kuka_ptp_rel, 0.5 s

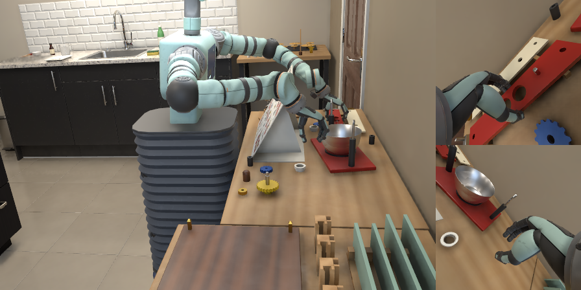R joints 15 87 -14 119 85 -62 46, 448 -370 146, 0 0 -100, 98 19 0, 32, tips 12 17 104, 20 62 106, 5 61 106. L joints 71 50 -82 88 58 -60 87, 589 179 26, 0 0 -100, -100 4 0, 50, tips 13 -9 104, 20 -71 105, 6 -71 105. Torso joints 263. Base. Camera 353 -1566 605, -15 92 -36, 99 13 -7

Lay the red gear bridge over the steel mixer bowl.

R: PTP_REL {A1 -0.32, A2 0.43, A3 0.40, A4 0.22, A5 0.20, A6 0.23, A7 0.03}
R: GRIP(31.5)
L: PTP_REL {A1 5.22, A2 2.02, A3 -0.34, A4 2.14, A5 6.31, A6 -2.87, A7 -0.75}
L: GRIP(35.0)
L: SET_thumb({thumb_x 0.9, thumb_y 0.1, thumb_z 0.7})
SET_torso({t1 -1.2})
